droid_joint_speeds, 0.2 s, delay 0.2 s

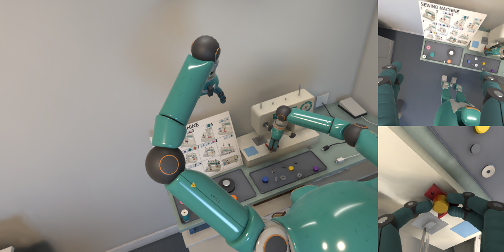R joints 70 35 -49 67 65 -83 -98, 601 -151 74, 13 11 -99, -72 69 -2, 22, tips 0 -22 130, 12 17 131, -12 18 131. L joints 150 70 -91 83 -62 110 -36, 423 230 601, 27 6 -96, 14 -99 -2, 126, tips 0 75 145, 12 -74 147, -12 -74 147. Torso joints 473. Base. Camera -246 401 1136, 75 -13 -65, -30 -94 -17

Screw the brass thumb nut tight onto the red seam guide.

[-0.01, 0.01, 0.01, 0.02, 0.01, 0.01, -0.10, 0.83, 0.000, 0.005, -0.001, 0.000, 0.005, 0.000, 0.000, 0.000, 0.000, 0.00, 0.00, 0.00, 0.00, 0.00, 0.00, 0.00, 0.00, 0.000, 0.000, 0.000, 0.000, 0.000, 0.000, 0.000, 0.000, 0.000, 0.000, 0.000, 0.000, 0.00]
